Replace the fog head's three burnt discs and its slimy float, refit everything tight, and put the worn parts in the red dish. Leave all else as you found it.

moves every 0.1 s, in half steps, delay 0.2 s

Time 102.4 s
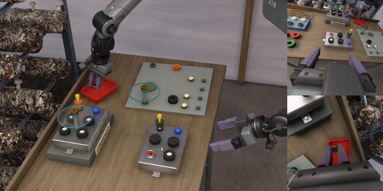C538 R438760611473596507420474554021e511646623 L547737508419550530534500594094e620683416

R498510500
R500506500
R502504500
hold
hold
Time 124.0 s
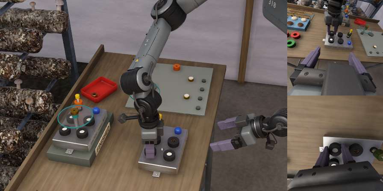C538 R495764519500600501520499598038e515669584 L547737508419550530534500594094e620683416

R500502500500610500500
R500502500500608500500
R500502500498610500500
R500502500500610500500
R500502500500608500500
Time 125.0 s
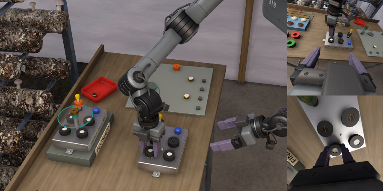C538 R495764519500600500578500437038e526682584 L547737508419550530534500594094e620683416

R500502500500608500500
R500502500500610500500
R500502500500610500500
R500502500500610500500
R498500498500608500500e555532477
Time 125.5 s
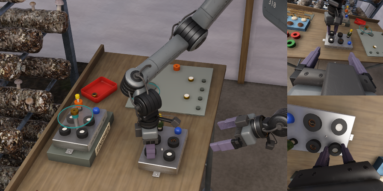C538 R495764519500600500487500401038e534688582 L547737508419550530534500594094e620683416

R498500500500600500512e576542470
R500502502500564500500
R500502502500524500500
hold
hold
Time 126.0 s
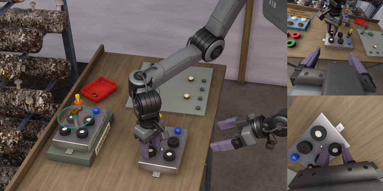C538 R495764519500600500427500432047e547695577 L547737508419550530534500594094e620683416

hold
R500498500500494500500
R500498500500456500500e490494501
R498500498500414500500
R498500500500398500500
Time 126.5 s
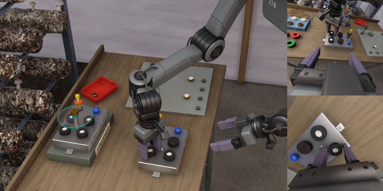C538 R495764519500600500437500423050e546694578 L547737508419550530534500594094e620683416

R498498502500396500500
R500500500500394500500
R500500500500394500500
R500500500500394500500
R500500500500394500500
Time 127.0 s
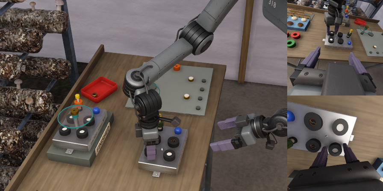C538 R495764519500600500531500405050e535688582 L547737508419550530534500594094e620683416

R500500500500394500500
R500498500500394500500
R500498500500394500500
R500500500502394500500
R500500500502394500500
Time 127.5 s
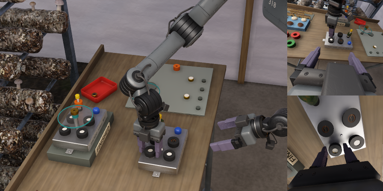C538 R495764519500600500597500476050e527682585 L547737508419550530534500594094e620683416

R500500500500394500500
R500500500500394498500
R500500500500394498500
R498500498500394500500
R500500500500394500500
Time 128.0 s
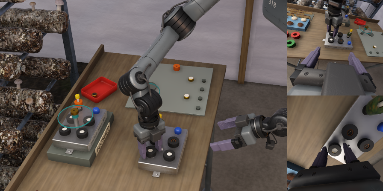C538 R495764519500600500572499569050e521676585 L547737508419550530534500594094e620683416

R500500500500394500500
R500500500498394500500
R500498500500394500500
R500498500500394500500
R500500498500394500500
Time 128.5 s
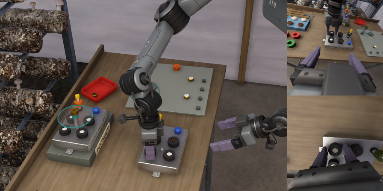C538 R495764519500600500480500598050e516670585 L547737508419550530534500594094e620683416

R500500500500394500500
R500500500500396500500
R500500500500394500500
R500500500500394498500
R500500500500394498500
